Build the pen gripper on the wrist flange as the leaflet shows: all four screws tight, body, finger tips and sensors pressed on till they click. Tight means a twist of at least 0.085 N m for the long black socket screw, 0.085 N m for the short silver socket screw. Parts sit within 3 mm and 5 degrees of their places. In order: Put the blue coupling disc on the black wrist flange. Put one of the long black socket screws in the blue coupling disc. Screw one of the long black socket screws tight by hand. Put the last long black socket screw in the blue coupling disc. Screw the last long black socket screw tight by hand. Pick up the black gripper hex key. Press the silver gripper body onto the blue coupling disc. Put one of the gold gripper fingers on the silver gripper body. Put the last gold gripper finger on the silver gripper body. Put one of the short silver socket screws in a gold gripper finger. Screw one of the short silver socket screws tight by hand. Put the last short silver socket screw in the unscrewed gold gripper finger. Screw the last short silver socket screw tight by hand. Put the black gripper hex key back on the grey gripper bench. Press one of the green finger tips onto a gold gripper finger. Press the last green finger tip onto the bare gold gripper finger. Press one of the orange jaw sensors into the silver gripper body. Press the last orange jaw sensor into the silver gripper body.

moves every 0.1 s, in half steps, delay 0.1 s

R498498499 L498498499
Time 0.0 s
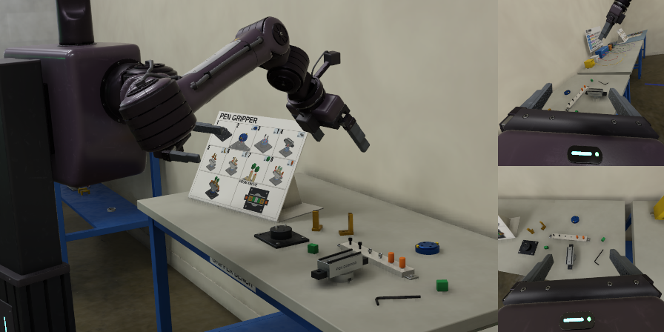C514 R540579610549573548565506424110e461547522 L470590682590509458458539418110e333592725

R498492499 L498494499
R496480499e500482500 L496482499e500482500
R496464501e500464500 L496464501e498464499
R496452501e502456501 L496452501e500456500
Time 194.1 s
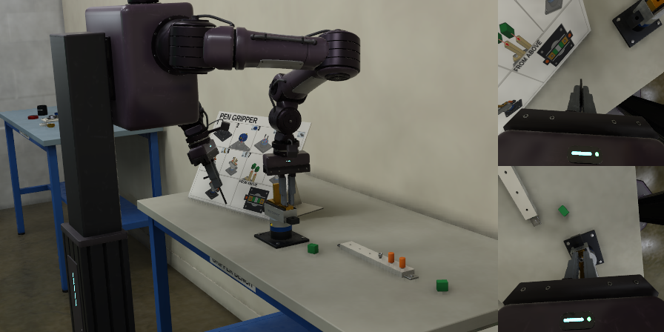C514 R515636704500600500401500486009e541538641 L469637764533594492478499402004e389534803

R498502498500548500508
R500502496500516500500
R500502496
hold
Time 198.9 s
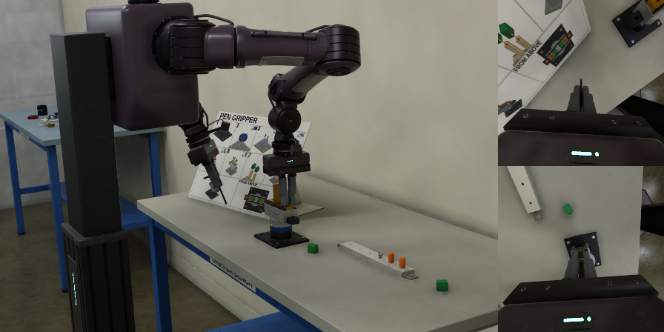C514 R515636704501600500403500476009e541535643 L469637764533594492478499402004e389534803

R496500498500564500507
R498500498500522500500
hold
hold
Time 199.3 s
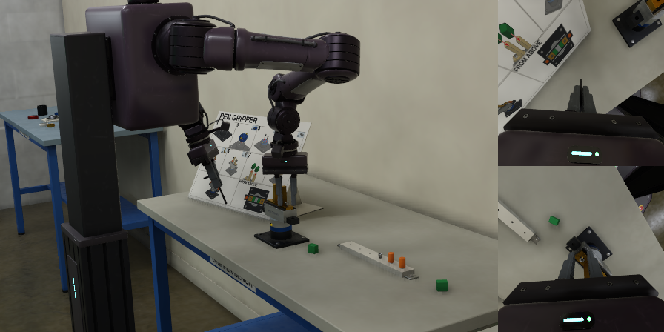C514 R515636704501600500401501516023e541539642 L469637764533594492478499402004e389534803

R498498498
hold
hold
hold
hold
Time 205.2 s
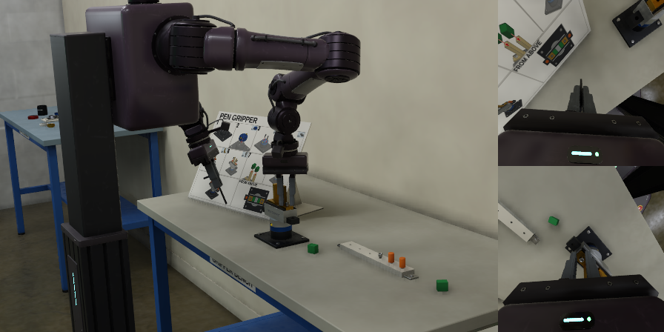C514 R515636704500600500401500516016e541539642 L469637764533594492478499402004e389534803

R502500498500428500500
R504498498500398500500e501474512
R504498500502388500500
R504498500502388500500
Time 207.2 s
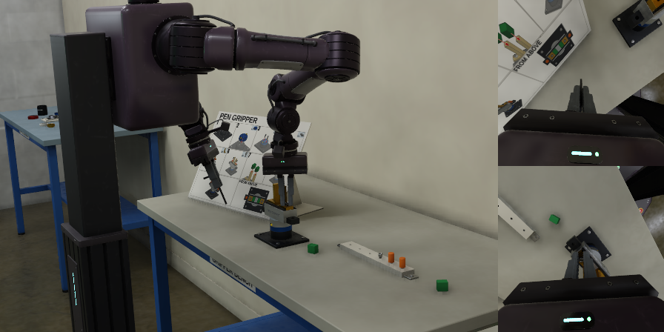C514 R515636704500600500401501515009e541539642 L469637764533594492478499402004e389534803

hold
hold
hold
R500498500500474500500
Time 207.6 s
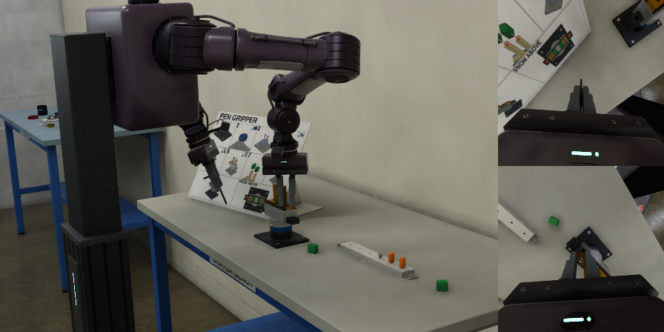C514 R515636704501600500401501516016e541539642 L469637764533594492478499402004e389534803

R502498500500428500500
R504498498500396500500e501476510
R506498499500388500500
R504498500500388500500e501470514
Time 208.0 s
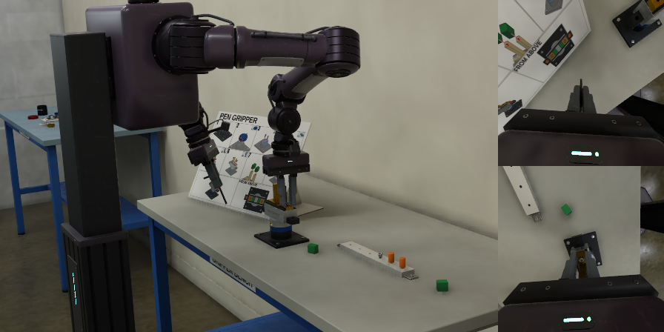C514 R515636704501600500409500459016e541536643 L469637764533594492478499402004e389534803

R504500502502388502500
R502498500500414502485
R500498498500460500500
hold
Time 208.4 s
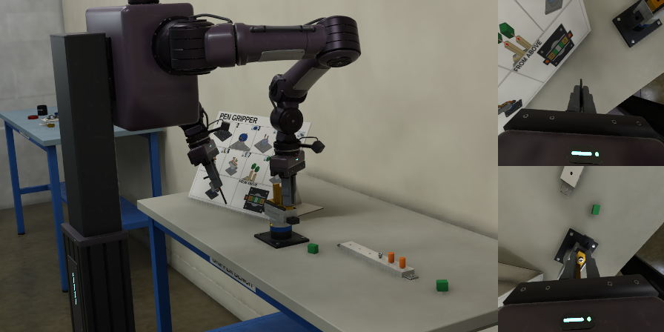C514 R516636705500600500454499411016e541531645 L469637764533594492478499402004e388534803

hold
hold
hold
hold
hold
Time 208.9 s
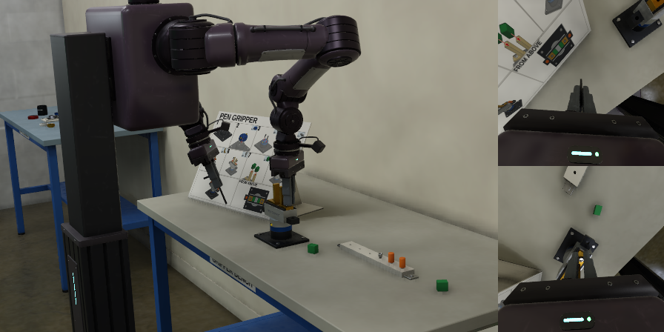C514 R516636705500600500457500410009e541531645 L469637764533594492478499402004e388534803

R498498496500524500500
R497500494500570500500e501516492
R495500493500602500500
R495498493500612500500e499526492
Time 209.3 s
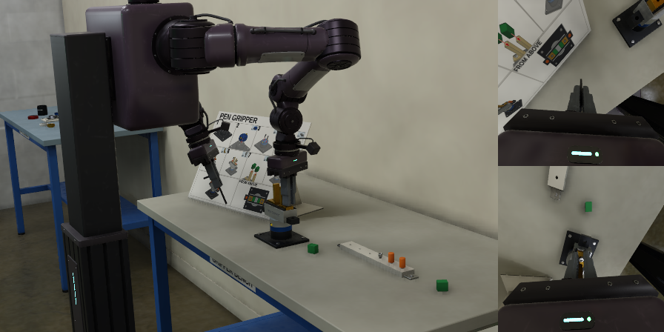C514 R516636705500600500429500430009e541532644 L469637764533594492478499402004e388534803

R495500493500612500500
R494500495500612500500
R494500495500586500515e498518496
R496500498500540500507
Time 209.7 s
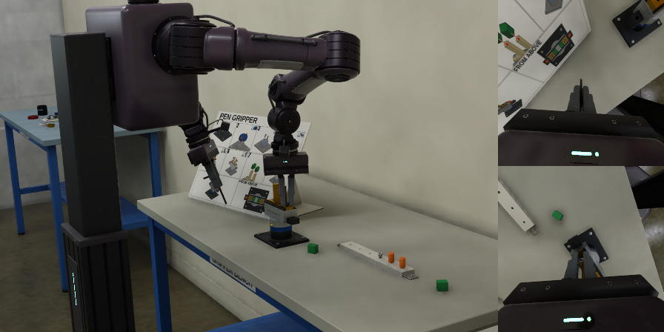C514 R515636704500600500400500506009e541539642 L469637764533594492478499402004e388534803

hold
hold
R500498496500500500500
hold
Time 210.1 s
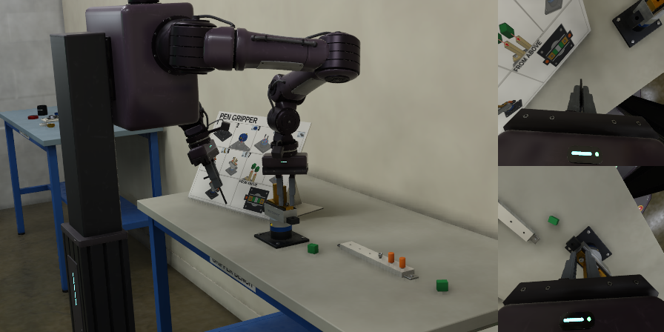C514 R515636704500600500401500516016e541539642 L469637764533594492478499402004e389534803

R500498498500474500500
R502500498500428500500
R504500500500398500500e501478512
R504498500500390500500
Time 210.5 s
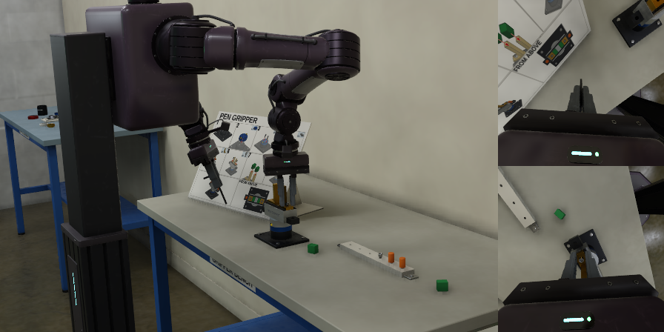C514 R515636704500600500400500490016e541538642 L469637764533594492478499402004e389534803

R504498500500388500500e501472512
R504498500502388500500
R502498500500412500484
R500500498500458500500e499486510
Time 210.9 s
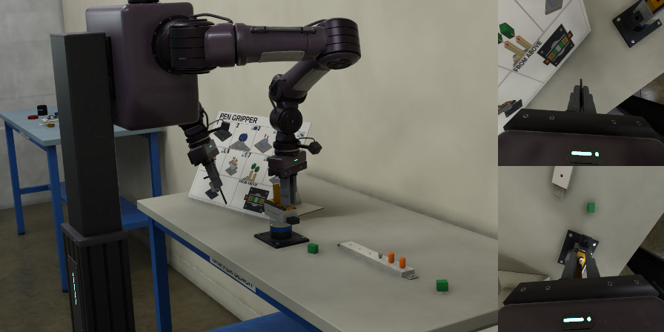C514 R516636705500600500442500419016e541532645 L469637764533594492478499402004e389534803

hold
hold
R498498496
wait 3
R496498496500548500500
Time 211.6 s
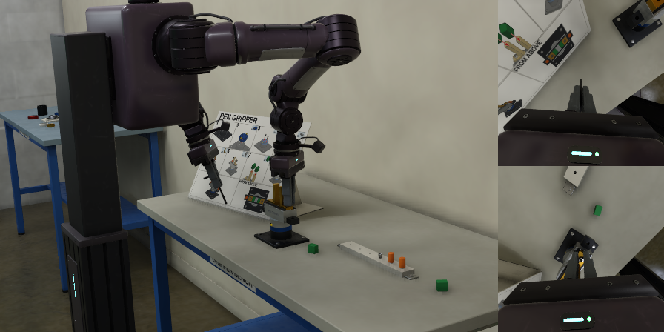C514 R516636705500600500458500409009e541530646 L469637764533594492478499402004e389534803

R495498493500596500500
R495498493500610500500e501526486
R494498495500610500500
R494498495500612500500
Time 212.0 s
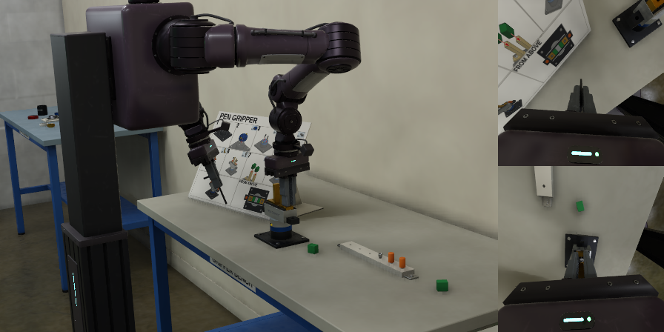C514 R516636705500600500415500447009e541535643 L469637764533594492478499402004e389534803

R494498497500606500514e499524492
R496498498500564500507
R498498498500522500500
hold
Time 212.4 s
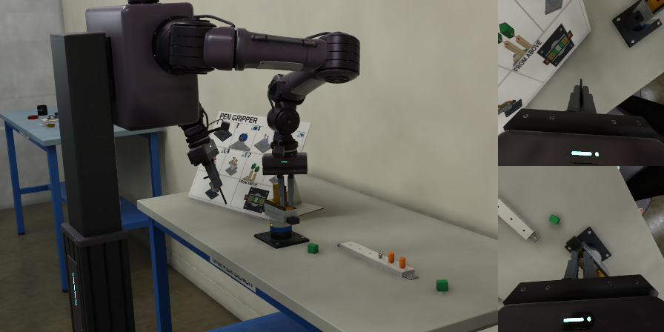C514 R515636704501600499401501512009e541539642 L469637764533594492478499402004e388534803

hold
hold
R498500498502492500500
R502500498502452500500
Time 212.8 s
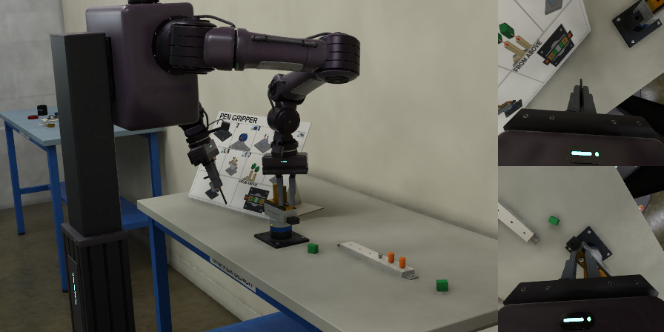C514 R515636704500600499401501516016e541540642 L469637764533594492478499402004e389534803

R504498498500408500500e501476512
R504498498500390500500
R504498500500388500500
R504498500500388500500e501470514
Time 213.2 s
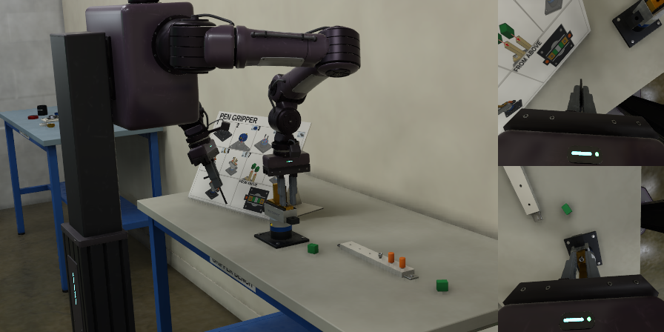C514 R515636705500600500405500469016e541536643 L469637764533594492478499402004e389534803

R504498500500396500484
R500498500500436500500
R498498500500478500500
R500500498
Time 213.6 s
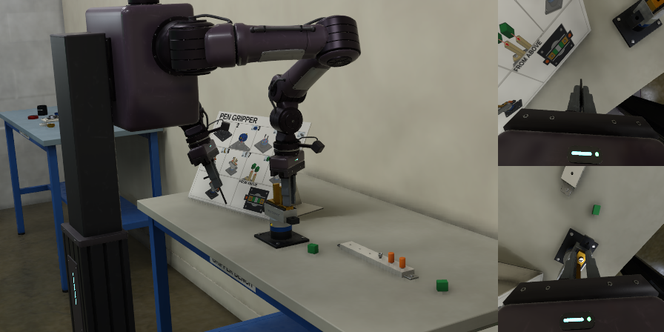C514 R516636705500600500456500410016e541531646 L469637764533594492478499402004e388534803

hold
hold
R500500496502510500500
R499500494500548500500
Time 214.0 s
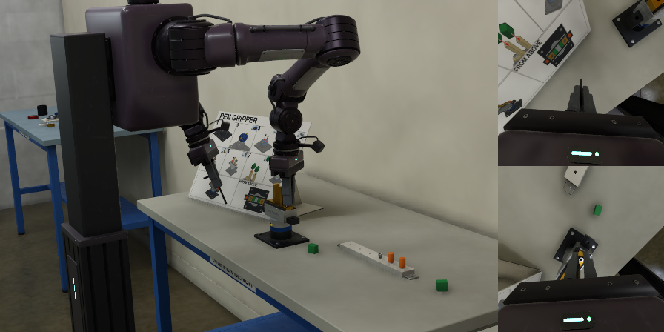C514 R516636705500600500458500409009e541531646 L469637764533594492478499402004e388534803

R497500494500590500500e501520490
R497500494500610500500
R495500493500612500500
R494500495500612500500e499526492
